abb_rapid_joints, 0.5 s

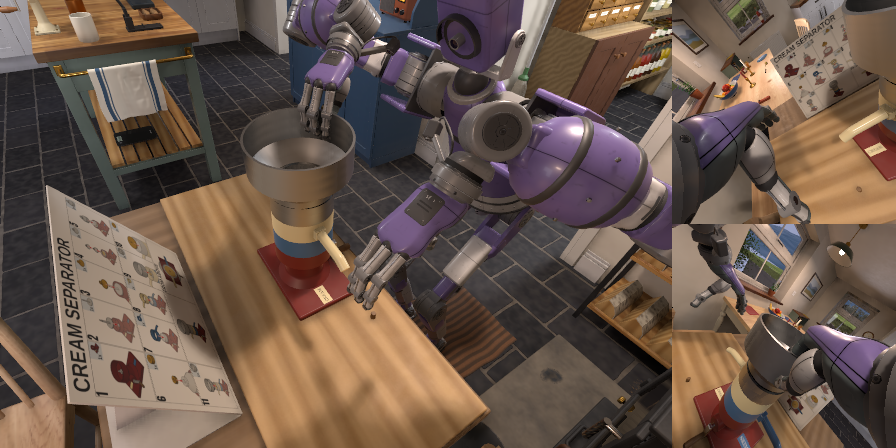R joints 147 46 -77 127 75 -69 58, 468 -19 332, 29 18 -94, 79 51 34, 0, tips 15 39 124, 21 54 125, 4 53 125, -12 59 121. L joints 146 66 -88 113 79 -85 51, 523 266 264, 0 0 -100, -100 -7 0, 96, tips 15 26 115, 21 -119 116, 4 -120 117, -12 -120 113. Torso joints 337. Base. Camera 788 495 667, -41 -60 -69, -84 54 4
T_ROB_R: MoveAbsJ [146.6,45.8,-77.4,127.0,75.3,-68.6,57.9], vmax, fine, tool0;
T_ROB_R: g_MoveTo 0.0;
T_ROB_R: Set_thumb [15.5,38.6,124.3];
T_ROB_R: Set_index [21.2,53.6,125.2];
T_ROB_R: Set_middle [3.8,53.3,124.9];
T_ROB_R: Set_ring [-12.3,59.1,121.0];
T_ROB_L: MoveAbsJ [146.1,65.7,-87.6,113.0,79.4,-84.9,51.3], vmax, fine, tool0;
T_ROB_L: g_MoveTo 96.0;
T_ROB_L: Set_thumb [15.2,25.6,115.0];
T_ROB_L: Set_index [21.0,-119.0,116.0];
T_ROB_L: Set_middle [4.3,-120.2,117.1];
T_ROB_L: Set_ring [-12.5,-120.2,113.3];
Set_torso [336.6];
Set_base [0.0,0.0,0.0];

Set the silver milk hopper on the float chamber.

T_ROB_R: MoveAbsJ [145.4,48.2,-78.3,131.5,69.8,-66.5,61.4], vmax, fine, tool0;
T_ROB_R: Set_thumb [16.5,47.7,121.3];
T_ROB_R: Set_index [21.2,50.6,124.2];
T_ROB_R: Set_middle [3.8,51.3,123.9];
T_ROB_R: Set_ring [-12.2,57.7,120.4];
T_ROB_L: Set_thumb [14.6,25.5,115.7];
T_ROB_L: Set_index [20.7,-119.8,115.4];
T_ROB_L: Set_middle [4.3,-120.2,117.2];
T_ROB_L: Set_ring [-12.4,-120.7,113.6];
